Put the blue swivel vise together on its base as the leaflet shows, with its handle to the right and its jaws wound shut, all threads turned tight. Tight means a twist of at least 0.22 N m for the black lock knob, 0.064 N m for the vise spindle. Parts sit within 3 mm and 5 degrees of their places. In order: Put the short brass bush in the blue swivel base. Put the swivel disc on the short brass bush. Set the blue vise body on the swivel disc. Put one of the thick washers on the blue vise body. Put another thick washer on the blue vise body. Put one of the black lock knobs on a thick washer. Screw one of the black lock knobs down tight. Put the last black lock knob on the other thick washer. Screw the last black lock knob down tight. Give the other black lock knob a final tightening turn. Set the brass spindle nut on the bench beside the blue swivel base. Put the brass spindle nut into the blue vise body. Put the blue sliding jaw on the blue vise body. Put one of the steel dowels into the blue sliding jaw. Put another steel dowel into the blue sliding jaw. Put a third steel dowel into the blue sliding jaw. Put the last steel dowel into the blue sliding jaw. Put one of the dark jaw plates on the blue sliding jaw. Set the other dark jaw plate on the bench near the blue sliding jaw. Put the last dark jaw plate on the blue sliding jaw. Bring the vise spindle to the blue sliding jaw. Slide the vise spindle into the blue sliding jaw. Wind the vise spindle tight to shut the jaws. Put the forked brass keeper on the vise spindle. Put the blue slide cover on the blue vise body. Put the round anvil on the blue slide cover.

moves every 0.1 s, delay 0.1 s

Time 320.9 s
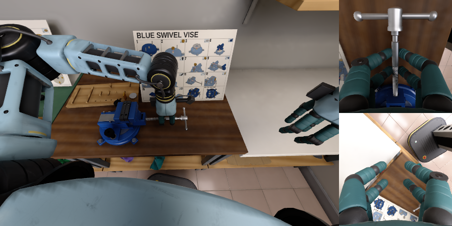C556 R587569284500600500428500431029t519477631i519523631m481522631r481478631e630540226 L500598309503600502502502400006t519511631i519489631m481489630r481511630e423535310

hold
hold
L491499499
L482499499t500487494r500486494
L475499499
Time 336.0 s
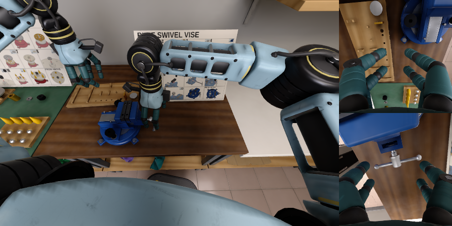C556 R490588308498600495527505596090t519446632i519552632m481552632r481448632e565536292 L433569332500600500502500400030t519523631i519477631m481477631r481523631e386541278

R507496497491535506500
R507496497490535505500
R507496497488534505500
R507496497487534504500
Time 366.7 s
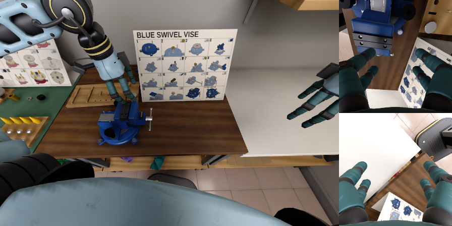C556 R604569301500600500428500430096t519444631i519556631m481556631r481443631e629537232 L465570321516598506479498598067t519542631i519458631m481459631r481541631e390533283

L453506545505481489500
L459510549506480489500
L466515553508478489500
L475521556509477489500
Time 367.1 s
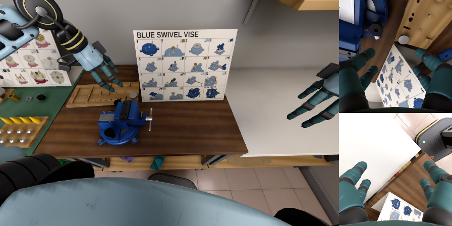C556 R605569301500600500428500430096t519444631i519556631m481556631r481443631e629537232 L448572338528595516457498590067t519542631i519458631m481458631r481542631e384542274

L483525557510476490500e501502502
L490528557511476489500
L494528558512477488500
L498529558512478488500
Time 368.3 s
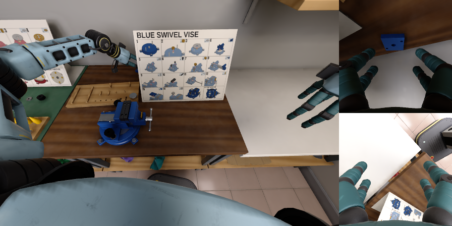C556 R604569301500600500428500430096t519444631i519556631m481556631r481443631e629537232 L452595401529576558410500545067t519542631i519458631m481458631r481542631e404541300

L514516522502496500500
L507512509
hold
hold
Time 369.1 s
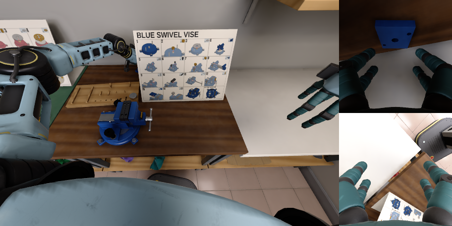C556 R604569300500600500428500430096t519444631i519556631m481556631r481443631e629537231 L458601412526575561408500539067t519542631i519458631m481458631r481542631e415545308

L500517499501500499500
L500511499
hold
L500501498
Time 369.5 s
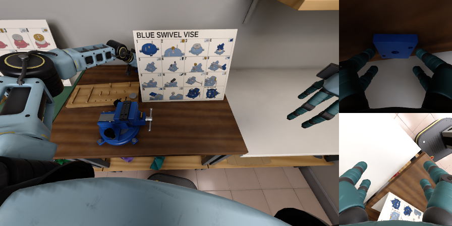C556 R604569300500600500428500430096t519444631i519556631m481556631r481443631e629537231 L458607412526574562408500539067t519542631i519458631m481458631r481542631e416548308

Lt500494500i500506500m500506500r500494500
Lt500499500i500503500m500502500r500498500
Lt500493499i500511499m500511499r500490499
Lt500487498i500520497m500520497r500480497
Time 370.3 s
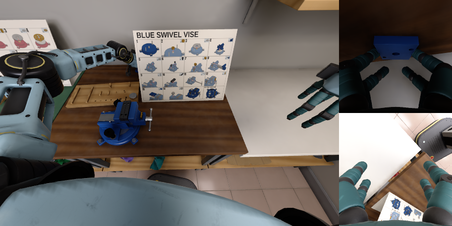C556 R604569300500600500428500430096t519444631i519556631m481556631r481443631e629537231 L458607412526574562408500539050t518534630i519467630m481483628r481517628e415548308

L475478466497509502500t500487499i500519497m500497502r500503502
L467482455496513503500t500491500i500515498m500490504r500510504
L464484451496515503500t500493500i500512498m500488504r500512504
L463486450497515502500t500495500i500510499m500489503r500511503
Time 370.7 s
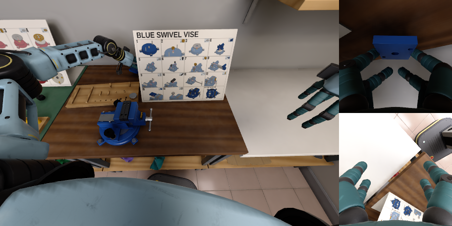C556 R604569300500600500428500430096t519444631i519556631m481556631r481443631e629537231 L452601404529576558411499546050t518533631i519466631m481488627r481512627e404544300

L463487449497515502500t500495499i500509499m500492502r500509502
L463486449497516502500t500496499i500507499m500494501
L463486449497516502500t500495499i500509499m500498500r500502500
L464485449497517501500t500491499i500515498m500504499r500496499
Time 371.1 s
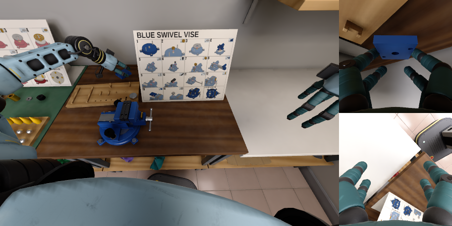C556 R604569300500600500428500430096t519444631i519556631m481556631r481443631e629537231 L437596383537579548423498564052t518534631i519466631m481475630r481525630e389546285

L467486447497517501500t500488498i500519496m500509498r500491498
L474486444497518500500t500487497i500521495m500511497r500489497
L483485442498519500500t500488498i500519496m500507498r500493498
L496484441498520499500t500491499i500515497m500499500r500501500
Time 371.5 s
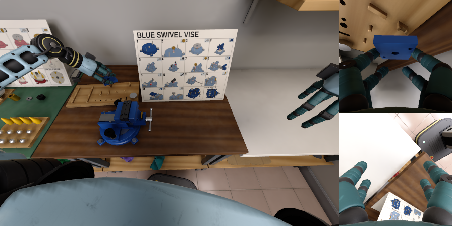C556 R605569301500600500428500430096t519444631i519556631m481556631r481443631e629537232 L427592367544581539435498576051t519533631i519466631m481479629r481521629e381549270

L508484441499520498500t500493499i500512498m500494502r500506502e493512466
L518484442499519498500t500494499i500510498m500492502r500508502e496514470
L524484443499519497500t500495500i500508499m500492502r500508502
L527484444500519497500m500494501r500506501
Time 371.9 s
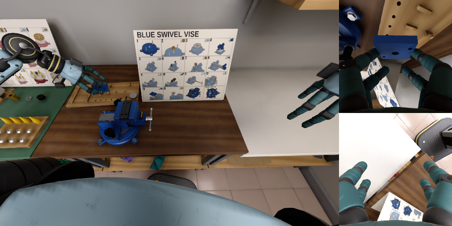C556 R605569301500600500428500430096t519444631i519556631m481556631r481443631e629536232 L427586343554581525457500590051t519533631i519466631m481479629r481521630e378553256

L527486444500519496500t500494499i500510498m500498500r500502500
L527485444501518495500t500490498i500516497m500505499r500495499
L526486445500517495500t500488498i500519496m500509498r500491498
L524491450501516495500t500488498i500520496m500509498r500491498
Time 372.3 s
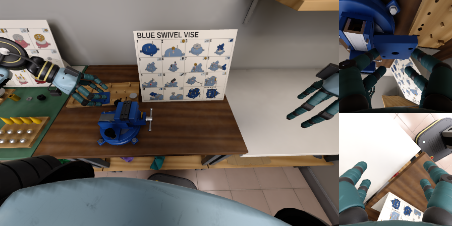C556 R605569301500600500428500430096t519444631i519556631m481556631r481443631e629537232 L437581323561578513479500598051t519533631i519466631m481475630r481525630e378558247

L520498458500514496500t500489498i500517497m500504499r500496499e502510482
L513507473500509497500t500492499i500514498m500498501r500502501e503511488
L507513486500505498500t500494499i501511498m500494501r500506501e502507491
L502511494t500495500i501509499m500492502r500508502
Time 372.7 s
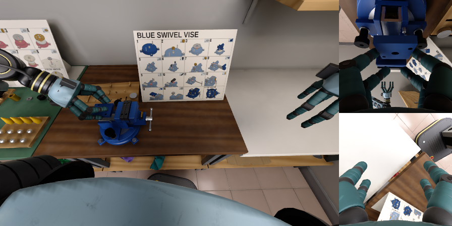C556 R605569301500600500428500430096t519444631i519556631m481556631r481443631e629537232 L445580308566575504495500600051t519533631i519466631m481482629r481518629e379562239

L500506497t500496500i501508499m500493501r500507501
Li501508499
L500499499t500492499i501513498m500501500r500499500
Lt500489498i501517497m500507498r500493498
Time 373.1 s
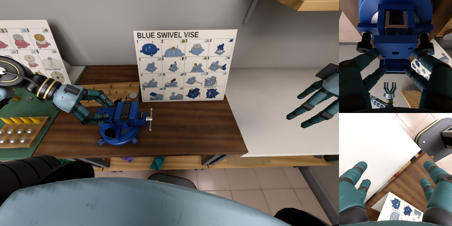C556 R605569301500600500428500430096t519444631i519556631m481556631r481443631e629537232 L445584307567574503496500600052t519534632i519466631m481474630r481526630e379563238

Lt500486497i501522495m500512497r500488497
L500500499i501520496m500509498r500491498
L500502499501501499500t499490498i501517496m500502499r500498499
L500503499t499492499i501514498m500495501r500505501
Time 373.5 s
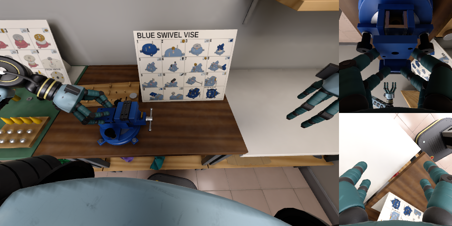C556 R605569301500600500428500430096t519444631i519556631m481556631r481443631e629537232 L445584307567574503497500600050t519533631i519466631m481484628r481516628e379563238

L500502499t499494499i501511498m500492502r500508502
L500501499t500495499i501509498m500492502r500508502
L500502499t500496500i501508499m500493502r500507502
L500502499t500494500i501510499m500497501r500503501
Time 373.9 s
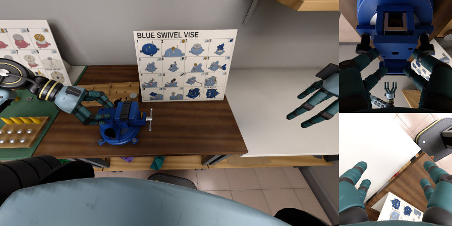C556 R605569301500600500428500430096t519444631i519556631m481556631r481443631e629537232 L445585307568573503497499600051t518534631i519466631m481477630r481523630e379563237

L499503499t500491499i501516497m500504499r500496499
L499503499t500488498i501519496m500509498r500491498
L500503499i501519496m500508498
Lt500490498i501516497m500503499r500497499
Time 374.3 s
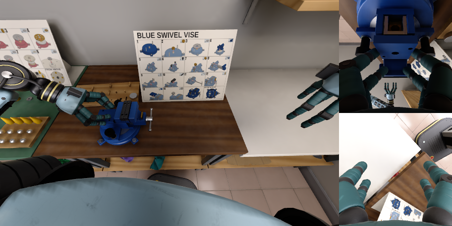C556 R605569301500600500428500430096t519444631i519556631m481556631r481443631e629537232 L445586307568573502497499600051t518533631i519466631m481478630r481522630e379563237

L500500499t500492499i501513498m500497501r500503501
Lt500494499i501510498m500494501r500506501
Lt500495500i501509499m500493502r500507502
Lt500496499i501508499m500494501r500507501
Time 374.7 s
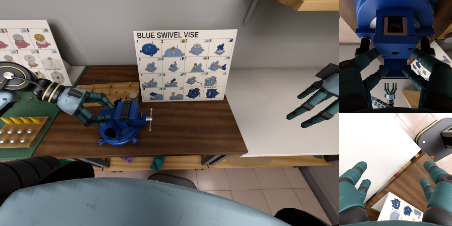C556 R605569301500600500428500430096t519444631i519556631m481556631r481443631e629537232 L445587307568574502497499600051t519533631i519466631m481478630r481522630e379563237

L500499499t500497500i501506500m500497501r500503501
Lt500499500i500502500m500501500r500499500
Lt500501500i500499500m500502499r500497499
Lt500503500i500497500m500500499r500500499
Lt500505500i500495500m500497500r500503500
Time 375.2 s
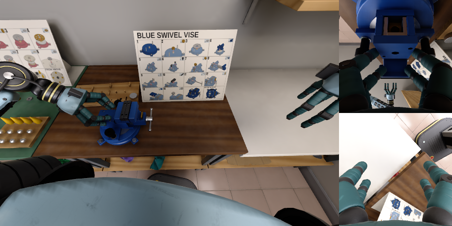C556 R605569301500600500428500430096t519444631i519556631m481556631r481443631e629537232 L445587307568574503497499600053t519534632i519465632m481476630r481525630e379563237

Lt500510500i500490500m500485501r500515501
Lt500505500i500494500m500485501r500515501
Li500498500m500487501r500513501
L500498499r500507500
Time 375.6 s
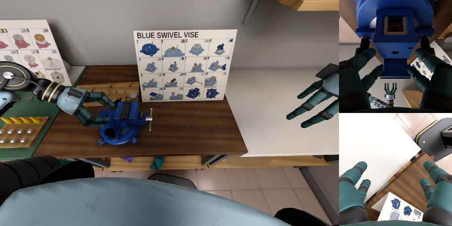C556 R605569301500600500428500430096t519444631i519556631m481556631r481443631e629537232 L445587307568574503497499600069t519542632i519458632m481466631r481534631e379563237

L500489499
L501479503t500495500i500505500m500505500r500495500
L506473518t500496500m500505500r500495500
L512472534500500499500t500496500r500495500
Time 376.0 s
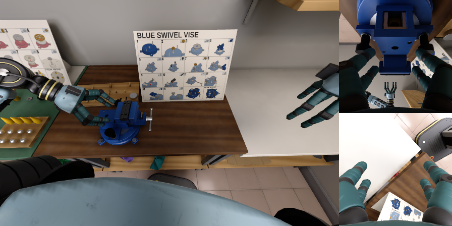C556 R605569301500600500428500430096t519444631i519556631m481556631r481443631e629537232 L445583308568574503497499600066t519541632i519459632m481461631r481540631e379562238

L517476549500500498500t500496500i500504500m500504500r500496500
L520482557t500496500i500504500
L521485560500499498500t500496500i500505500
L521488560500499498500t500496499i500506499m500506499r500494499
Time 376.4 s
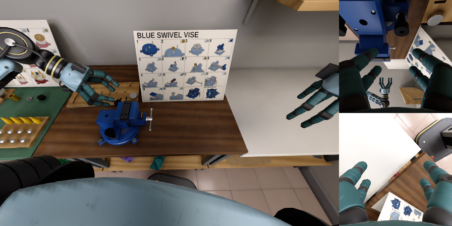C556 R605569301500600500428500430096t519444631i519556631m481556631r481443631e629537232 L450575323568573502498500600056t519536632i519464632m481466631r481534631e378553257

L519495556t500499500i500501500m500501500r500499500
L517507548501499498500i500501500e518484540
L511524531m500498500e512492524
L504538515
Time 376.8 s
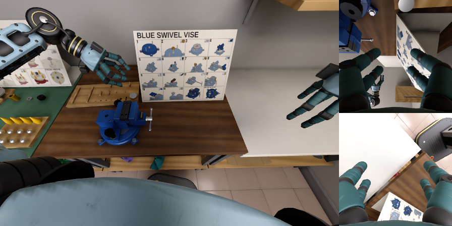C556 R604569301500600500428500430096t519444631i519556631m481556631r481443631e629537232 L457573344570571501498501600050t519533631i519467631m481468631r481532631e384545276

L499547503
L498549499
L499542499
L500533499
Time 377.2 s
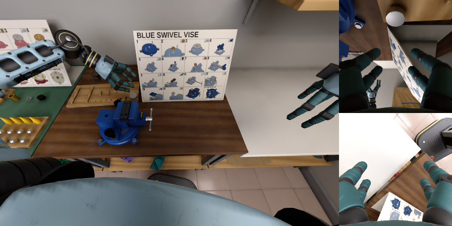C556 R604569301500600500428500430096t519444631i519556631m481556631r481443631e629537232 L459588348571571502498500600050t519534632i519467631m481467631r481532631e385546278

L500519499
hold
hold
hold
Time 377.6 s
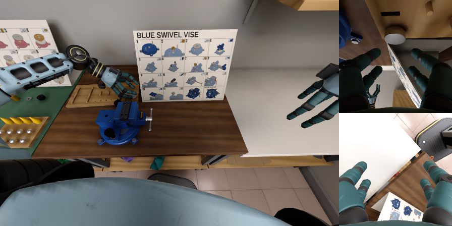C556 R604569301500600500428500430096t519444631i519556631m481556631r481443631e629537232 L459597348571571502497500600050t519534632i519467631m481467631r481532631e385548279

hold
L500507499
L499513499
L499518499500500499500
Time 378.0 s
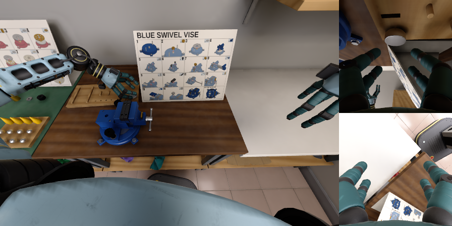C556 R604569301500600500428500430096t519444631i519556631m481556631r481443631e629537232 L459597348570571502497500600050t519534632i519467631m481467631r481532631e385548279

L499517499
L500512499
L500505499
hold
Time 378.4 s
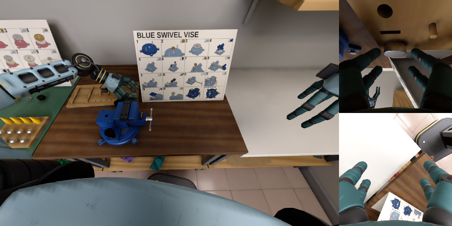C556 R604569301500600500428500430096t519444631i519556631m481556631r481443631e629537232 L459603348571570502497500600050t519534632i519467631m481467631r481532631e386549279

Lt500494500i500506500m500506500r500494500
Lt500495500i500503500m500503500r500498500
Lt500495499i500508499m500508499r500492499
Lt500495500i500505500m500504500r500495500
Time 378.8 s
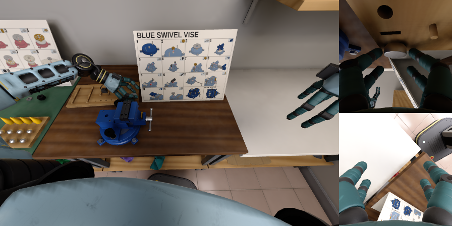C556 R604569301500600500428500430096t519444631i519556631m481556631r481443631e629537232 L459603348571570502497500600043t519530632i519470631m481470631r481530631e385549279

Lt500494500i500505500m500505500r500495500
Lt500495500i500505500m500504500r500496500
Lt500499500i500501500m500504500r500496500
Lt500497499i500503499m500501500r500498500
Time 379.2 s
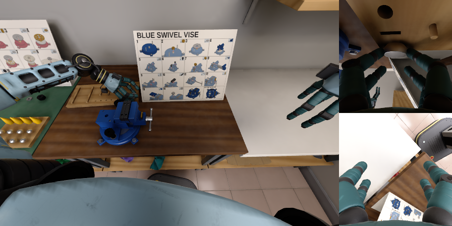C556 R604569301500600500428500430096t519444631i519556631m481556631r481443631e629537232 L458603348571570502497500600034t519525632i519474632m481476631r481524631e385549279

Lt500492498i500511497m500508498r500491498
Lt500487496i500519494m500515495r500485495
L500498499t500486496i500522493m500518494r500482494
L500489499m500513496r500488495
L500477498t500486496i500522493r500493497
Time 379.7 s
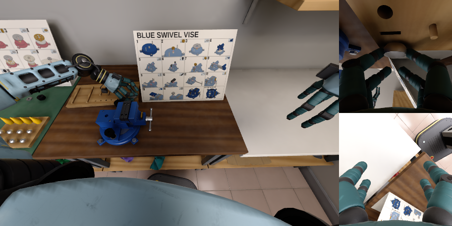C556 R604569301500600500428500430096t519444631i519556631m481556631r481443631e629537232 L459603348571570502497500600032t519523631i519475631m481488627r481511628e385549279

L499461495t500487496i500520494m500501500r500499500
L497450489t500489497i500517495m500497501r500502501
L492448477t500491498i500515496m500496502r500504502
L488453464t500492498i500514496m500494502r500505502
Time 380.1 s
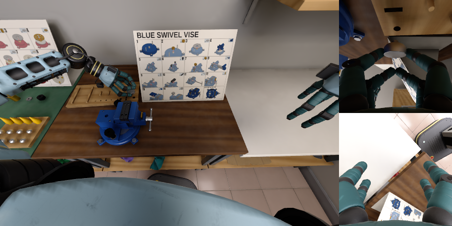C556 R604569301500600500428500430096t519444631i519556631m481556631r481443631e629537232 L458592346571570502497500600032t519523631i519475631m481492626r481507626e384548277

L484464451i500513497r500505502
L481475443t500492498i500512497m500496501
L480483439499501500500i500513496e490523447
L480487439t500491498i500515496m500501500r500499500e494527446
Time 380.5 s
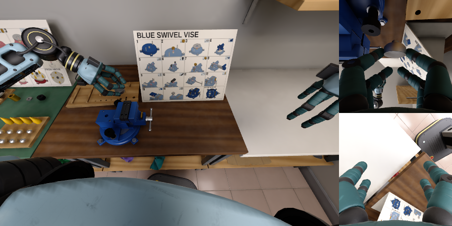C556 R604569301500600500428500430096t519444631i519556631m481556631r481443631e629537232 L453578331571570503496499600032t519523631i519475631m481487628r481512628e379551262

L483493444499501500500t500490497i500517495m500503499r500497499e499525450
L486499453e503523458
L491508468e504514470
L495515483t500491498i500516496r500500499e503509481
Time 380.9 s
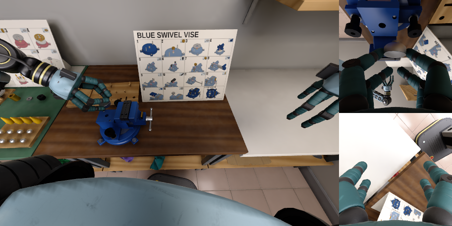C556 R605569301500600500428500430096t519444631i519556631m481556631r481443631e629537232 L447575311571571503496499600032t519523631i519475631m481488628r481511628e378560243

L498513493i500515496m500499500r500501500
L499507498
Lt500492498i500514496m500498501r500502501
hold
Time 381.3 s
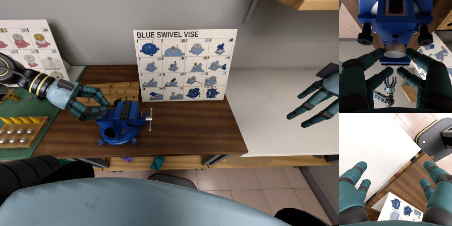C556 R605569301500600500428500430096t519444631i519556631m481556631r481443631e629536232 L445579307571571502497500600032t519523631i519475631m481488627r481510627e379562238

hold
L500500499
L500502499
L499503500499500500500
L499504500
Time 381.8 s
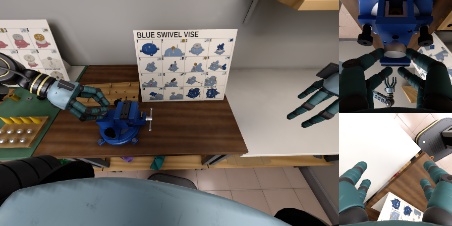C556 R605569301500600500428500430096t519444631i519556631m481556631r481443631e629537232 L445579307571571502497500600032t519523631i519475631m481487628r481512628e379562238

L499503500
L500503499
L500502499
L500502499
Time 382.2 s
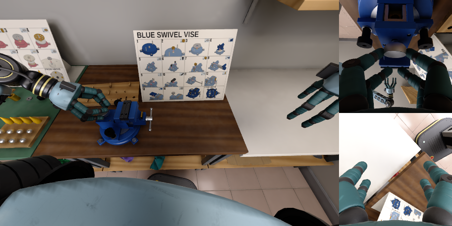C556 R605569301500600500428500430096t519444631i519556631m481556631r481443631e629537232 L445581307571571501497501600032t519523631i519475631m481487628r481512628e379562238

L500502499
L500503499
L500504499
L500504499
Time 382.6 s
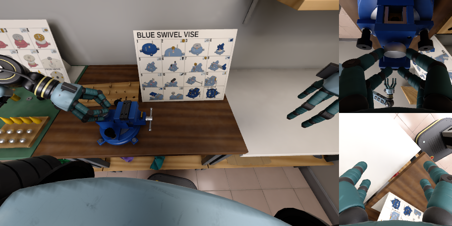C556 R605569301500600500428500430096t519444631i519556631m481556631r481443631e629537232 L445582307571571501497501600032t519523631i519475631m481487628r481512628e379562238

L500503499
hold
hold
hold
